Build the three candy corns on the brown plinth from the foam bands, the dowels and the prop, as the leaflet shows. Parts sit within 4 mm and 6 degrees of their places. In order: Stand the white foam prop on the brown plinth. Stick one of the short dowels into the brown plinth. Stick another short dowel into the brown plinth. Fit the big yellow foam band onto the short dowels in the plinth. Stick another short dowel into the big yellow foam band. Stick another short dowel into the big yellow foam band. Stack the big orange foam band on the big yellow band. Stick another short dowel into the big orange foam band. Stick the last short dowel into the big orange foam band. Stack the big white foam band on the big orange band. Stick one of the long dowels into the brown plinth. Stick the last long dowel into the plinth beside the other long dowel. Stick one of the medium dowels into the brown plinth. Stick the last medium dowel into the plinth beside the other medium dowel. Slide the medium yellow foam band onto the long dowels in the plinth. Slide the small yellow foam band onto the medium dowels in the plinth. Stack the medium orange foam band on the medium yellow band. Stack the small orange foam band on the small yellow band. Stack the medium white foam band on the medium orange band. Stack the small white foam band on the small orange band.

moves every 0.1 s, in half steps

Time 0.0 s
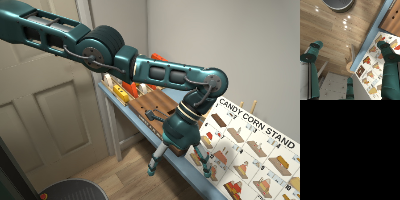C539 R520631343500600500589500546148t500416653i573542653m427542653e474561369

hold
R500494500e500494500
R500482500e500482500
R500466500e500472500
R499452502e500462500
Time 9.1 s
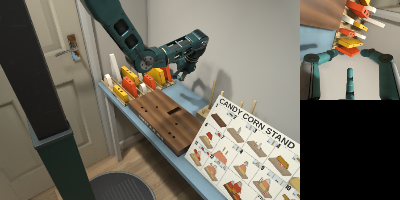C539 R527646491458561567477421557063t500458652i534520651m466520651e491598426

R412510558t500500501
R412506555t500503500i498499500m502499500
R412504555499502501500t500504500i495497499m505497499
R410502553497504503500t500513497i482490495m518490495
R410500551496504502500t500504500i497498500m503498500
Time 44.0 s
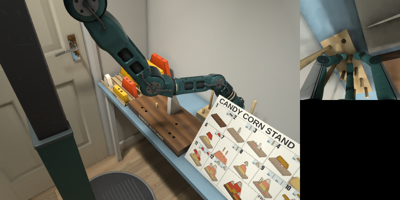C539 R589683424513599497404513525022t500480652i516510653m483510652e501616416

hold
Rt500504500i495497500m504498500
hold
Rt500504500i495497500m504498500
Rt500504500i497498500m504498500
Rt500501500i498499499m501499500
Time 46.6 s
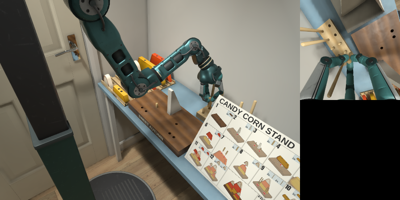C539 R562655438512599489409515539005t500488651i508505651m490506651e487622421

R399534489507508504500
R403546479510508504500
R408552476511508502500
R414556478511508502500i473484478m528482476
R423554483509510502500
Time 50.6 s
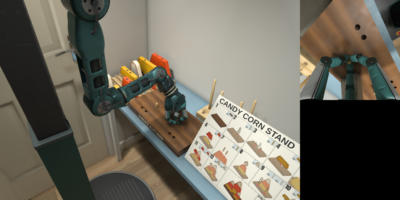C539 R529682432511599499414510550005t500489650i508505651m490506651e455627403

Rm531479471
R496518499t500525483i468481471m532481472
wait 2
R500508500t500526482i467481470m533481470
R503502500t500521487i474485479m527485479
R504500501t500507496i490494494m510494494
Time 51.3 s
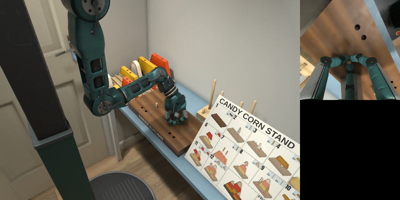C539 R529683432510600499414509550005t500488650i508505650m490506651e455627403

Rt500499500i499500500m500500501
Rt500499500i501500500m499500500
Rt500499500i501500500m499501500
Rt500498500i501501499m499501499
hold
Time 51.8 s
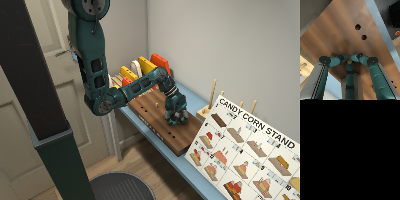C539 R530683432509600499414509550011t500486651i511506651m488507651e456627403

hold
R500498500t500501500
R500484500
R500470500
R500468500
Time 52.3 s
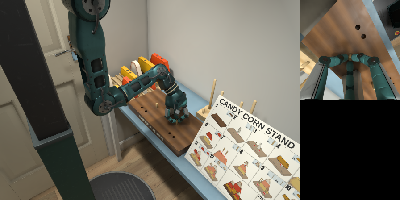C539 R530678432510600499414509550011t500486651i511507651m487507651e456627403

R500472500i501500500m499501500
R500484500t500498501i503502501m498501501
Rt500497501i504502501m497502501
Rt500496501i504502501
Rt500497501m498501501
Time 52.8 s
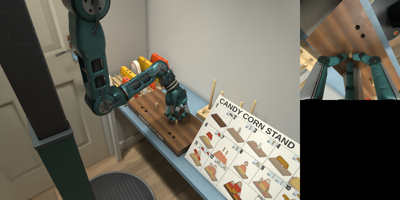C539 R530675432509600498414509550018t500482652i515509652m485509652e456627403

Ri502501501
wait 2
R517488511501498501500t500498500i501501500m498501500
R539476525504496504500t500497500i503501500m497502500
R557468544506496505500t500497500
R563464561509494505500t500497500i503501500m498501500
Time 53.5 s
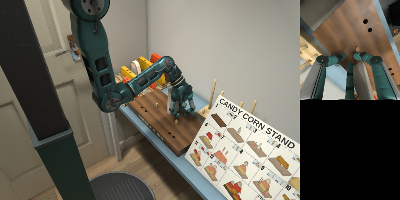C539 R537671437507600501413505549026t500479652i518510652m482511652e464627409

R559462578509492505500t500497500i503502500m497502500
R542464587509492505500
R518468598509492505500t500496500i504502500m496502500
R499474602509492505500t500497500
R480480604509494502500t500496500i504502500m496502500
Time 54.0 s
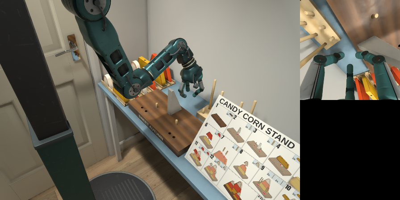C539 R546662462501600510409497542035t500474652i522513652m478513652e480623423

R467486600507496501500
R459492598506496503500t500495500i504502500m496502500
R453494595t500497500
R449498594503500503500t500495500i504502500m496502500
R446500594503500503500t500498500
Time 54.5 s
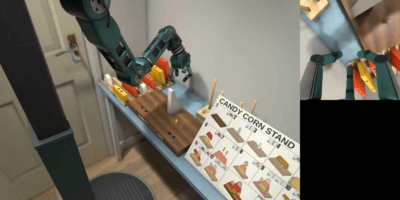C539 R534660490499599514408494540046t500468652i527516652m473516652e481619437

R446502591504498501500t500497500i503502500m497502500
R446504591504500501500
R446508591506500503500
R447510593
R452512591503502503500
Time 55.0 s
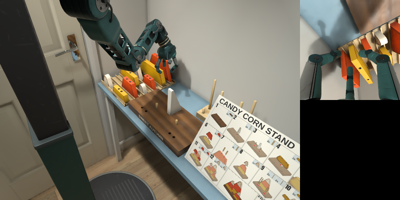C539 R519662515498599517408491539053t500465652i530517652m470517652e479611452

R457512585
R467514565504502501500
R479514543
R492508520
R499500504501500501500
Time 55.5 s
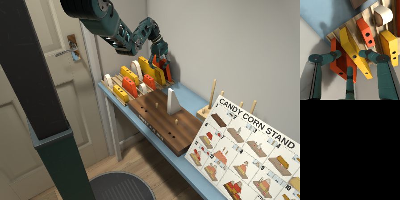C539 R512665531497598519409490540053t500465652i530517652m470517652e478602464

hold
hold
hold
hold
hold
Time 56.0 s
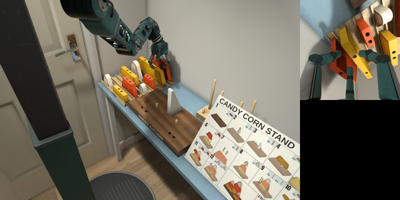C539 R512665531497598519409489540053t500465652i530517652m470517652e478602464

R500522500
R500542500
R500542500
R500532500t500503500i498499500m502499500
R499516499t500503499i496498499m504498499
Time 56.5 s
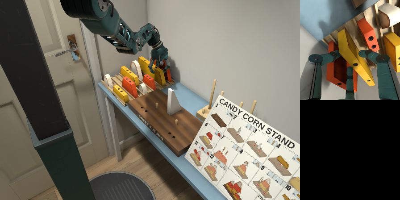C539 R512673531497598519409489540052t500466652i530517652m470517652e478601465

R497504497t500502500i498499500m502499500
Rt500503499i495497499m505497499
Rt500508498i490494497m510494497
Rt500500501i501500501m499500501
R500500500t500502501i499499501m501499501
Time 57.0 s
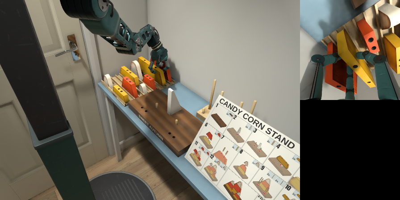C539 R511674530497598519409489540037t500472651i523513651m477513651e478601465

Rt500506501i503502501m497502501
Rt500502499i498499499m502499499
Rt500506498i490494497m510494497
Rt500509496i483490494m516491494
Rt500511496i483490493m516491494
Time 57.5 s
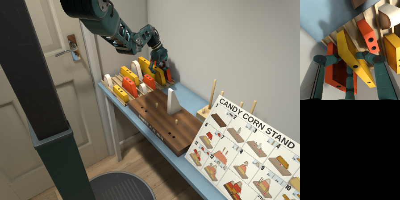C539 R511674530497598519409489540031t500477651i522513652m481511651e478601465

R500492500
R500480500
R500474500
R500474500m511494494
R501480499
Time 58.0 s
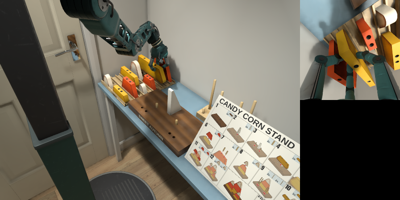C539 R511670530497598519409489540027t500480650i523513652m483510650e477602464

hold
R500498500
hold
hold
R507478495
R515456487501502501500
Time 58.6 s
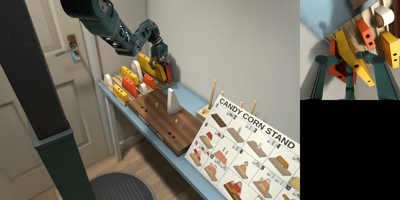C539 R512666530497598519409489540027t500480650i523513652m484509650e478603463

R527448462506502503500
R535450435509502505500
R526460413510502507500
R510474400510500504500
R494486397506500503500
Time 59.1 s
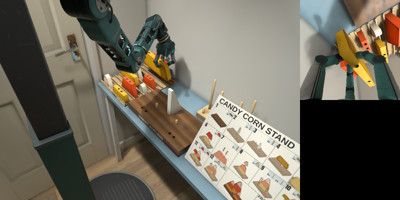C539 R518654512494596527410483541027t500480650i523513652m484509650e478615446

R483490397504500501500
R474492398
R470494399501500501500
R469494401
R470494399
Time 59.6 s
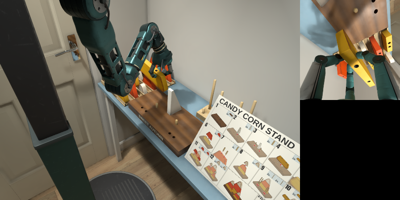C539 R511652484493595530410481540027t500480650i523513652m484509650e470625423

R470496399497498500500
R472496401494498500500
R479496399494498500500
R490496399493498502500
R508496399492498500500
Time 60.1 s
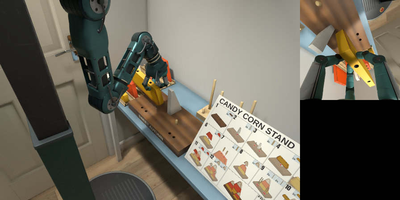C539 R505651455492596526410482539027t500480650i523513652m484509650e458627404

R528498404490498502500
R553502418489498503500
R574508437489500503500
R587518458490500502500
R587526474493500502500
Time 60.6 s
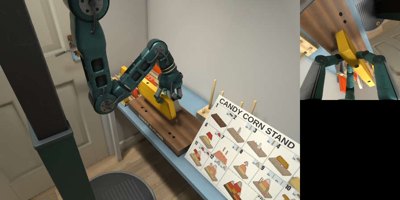C539 R517652436490598519410483540027t500480650i523513652m484509650e460628406

R563530487496500502500
R535530497497500500500
R516518501
hold
hold
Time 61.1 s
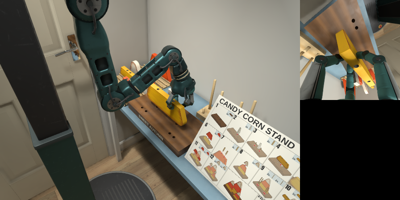C539 R529658433488598516410483540026t500480650i523513652m484509650e465627408

hold
hold
hold
hold
R504502504500498500500
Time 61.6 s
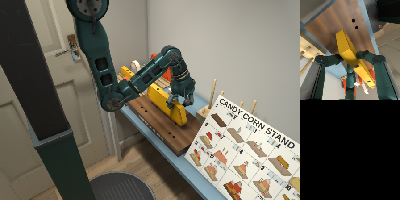C539 R529658433489598516410483540026t500480650i523513652m484509650e465627408

R510504507
R509504505
R503504503
R500504500
R499506499
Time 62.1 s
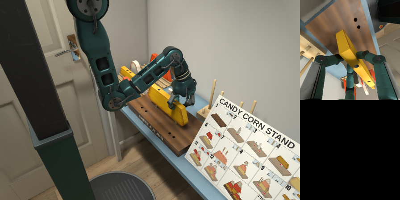C539 R531659434489598515410483539026t500480650i523513652m484509650e466627409

R500508500
R500512500
hold
hold
hold
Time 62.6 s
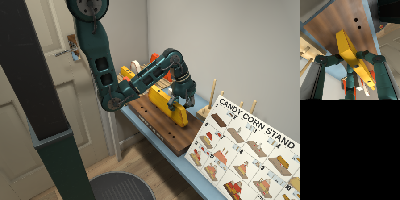C539 R531661434489598515410483539026t500480650i523513652m484509650e465627408

R503512500500500503500
R506524500499500504500
R506524500
R503518500
R500510500
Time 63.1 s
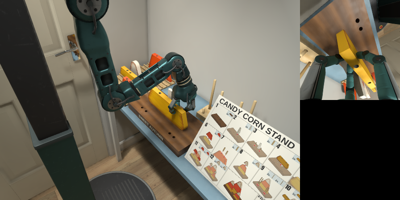C539 R532666434487598515410482539026t500481650i523513652m484509649e466627408

hold
R499504501
hold
hold
hold
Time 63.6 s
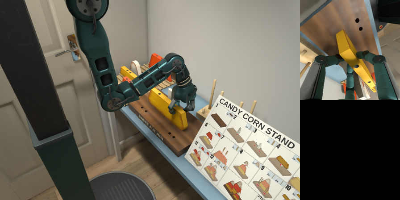C539 R531666434487598515410482539026t500481650i523513652m484509649e465627408

R500500500500500500500m509495496
Rt500501500i488493495m504497498
Rt500494501i497498498m496502501
Rt500489503i503502500m490506503
Rt500488503i504502500m489506503
Ri504502500m490506502
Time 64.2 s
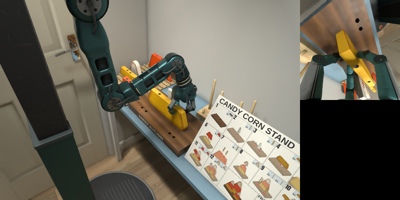C539 R531666434487598515410482539040t500471652i525515652m476514652e465627408

Rt500497500i502501500m496502500
hold
R500496500t500501500
R499478499m501500500
R497458497
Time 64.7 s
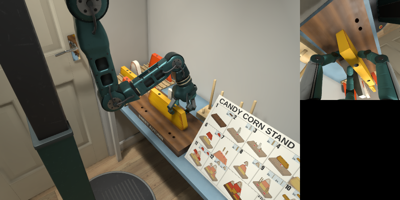C539 R531665434487598515410482539047t500469653i527516652m472516652e466627408

R499454499
R500460500
R500476500
hold
hold
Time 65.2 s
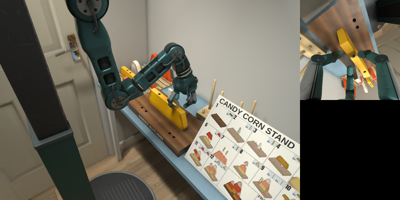C539 R531656434487598515410482539046t500469653i527516652m473516652e469627410

hold
R519486506497498497500t500502499i498499499m502499499
R542472511494494495500t500506498i493496498m507496498
R566468517490490493500t500503500i496498500m503498500
R584472520486486492500t500502500i498499500m502499500
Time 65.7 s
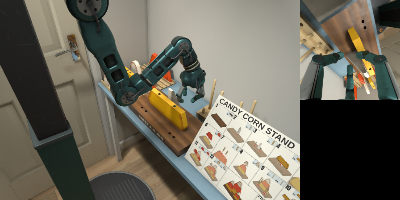C539 R542651436490599509407488535037t500473652i523513651m477513651e477625414

R597484521484484491500t500499501i501501501m499501501
R601498517487486491500t500504501i497498501m503499501
R598520506490488491500
R593540496495492490500t500505500m504498500
R583558487502496489500t500505500i496497500m504497500
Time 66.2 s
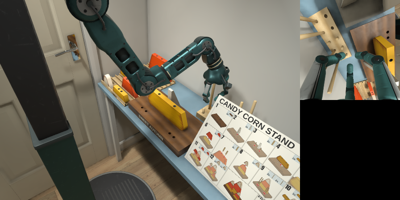C539 R568655438497600498403498525030t500478653i520512653m480512652e494619420

R573570480507498487500t500503499i497498499m503498499
R559580481507500487500t500507497i492495496m508495496
R542582484507500487500t500501500i499499500m501500500
R524568489505500491500t500505498i495497498m505497498
R508550494t500508497i491495496m509495496
